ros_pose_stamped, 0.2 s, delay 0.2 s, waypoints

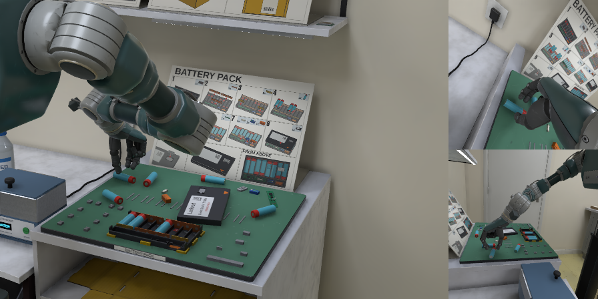R 568 70 53, -1 0 -100, 98 -18 -1, 30, tips 15 25 125, 23 69 126, 6 70 126, -10 40 66, -21 40 59. Base. Camera -780 -726 677, 88 34 -34, 37 -93 4
pose: {position: {x: 0.5680, y: 0.0703, z: 0.0535}, orientation: {x: -0.767, y: -0.641, z: 0.001, w: 0.003}}
gripper: {position: 0.0299}
thumb: {thumb_x: 0.0148, thumb_y: 0.0246, thumb_z: 0.1246}
index: {index_x: 0.0234, index_y: 0.0693, index_z: 0.1256}
middle: {middle_x: 0.0063, middle_y: 0.0698, middle_z: 0.1257}
ring: {ring_x: -0.0097, ring_y: 0.0402, ring_z: 0.0660}
little: {little_x: -0.0214, little_y: 0.0396, little_z: 0.0595}
base: {forward: 0.0000, left: 0.0000, turn_left: 0.000}

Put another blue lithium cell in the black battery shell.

pose: {position: {x: 0.5673, y: 0.0721, z: 0.0315}, orientation: {x: -0.770, y: -0.638, z: 0.002, w: 0.004}}
gripper: {position: 0.0201}
thumb: {thumb_x: 0.0153, thumb_y: 0.0301, thumb_z: 0.1236}
index: {index_x: 0.0234, index_y: 0.0664, index_z: 0.1247}
middle: {middle_x: 0.0063, middle_y: 0.0668, middle_z: 0.1247}
ring: {ring_x: -0.0097, ring_y: 0.0402, ring_z: 0.0655}
little: {little_x: -0.0214, little_y: 0.0394, little_z: 0.0587}
base: {forward: -0.0001, left: -0.0004, turn_left: 0.000}
